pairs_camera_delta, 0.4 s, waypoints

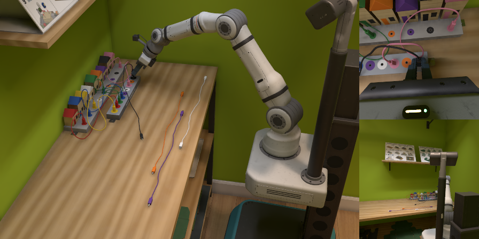R -204 -219 2104, -56 61 56, 20 -56 81, 10. Base. Camera 1080, -1 -82 -57

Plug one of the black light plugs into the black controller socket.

position x=+0 y=+10 z=+7 rotation rx=-0.1 ry=+0.0 rz=+0.0 grip=-10 | base forward=+0 left=+0 turn_left=+0.0
